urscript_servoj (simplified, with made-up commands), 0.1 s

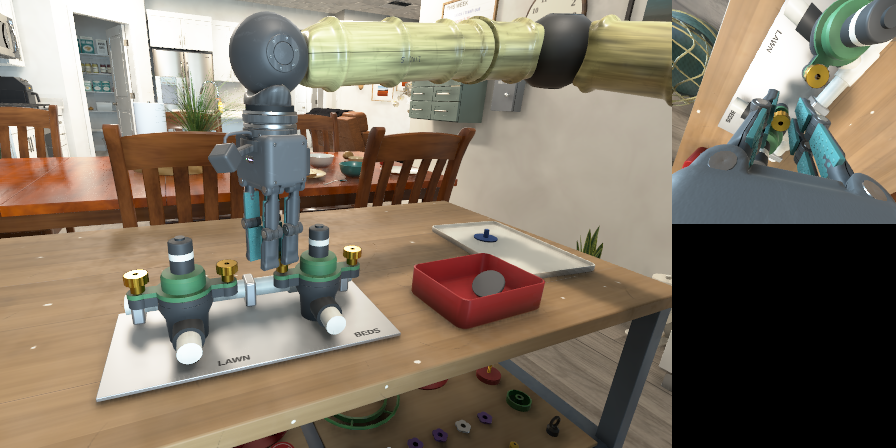R joints 99 6 84 94 99 84 -10, 646 235 919, 0 0 -100, 99 13 0, 25. Torso joints 567. Camera 221 424 1105, 79 -53 -31, -55 -83 4
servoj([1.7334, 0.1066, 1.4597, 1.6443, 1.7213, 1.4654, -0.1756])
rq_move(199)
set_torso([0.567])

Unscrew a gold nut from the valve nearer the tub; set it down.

servoj([1.7148, 0.1151, 1.4805, 1.6600, 1.7118, 1.4853, -0.6442])
rq_move(212)
